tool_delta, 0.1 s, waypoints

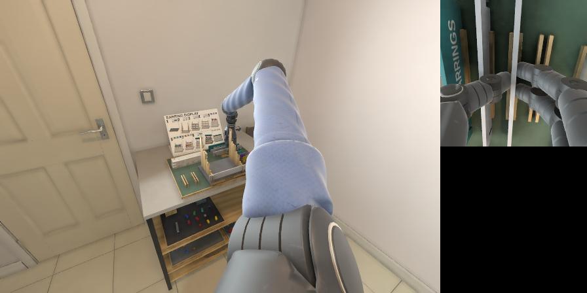R 67 609 1079, -3 100 6, 45 7 -89, 0, tips 0 -12 175, 15 10 177, -15 10 177. Base. Head -62 28. Camera 653, 0 48 88, 100 0 0

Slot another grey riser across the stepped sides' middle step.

R500499480499500499501t500525486i500480490m500480490 B500500500 E505502
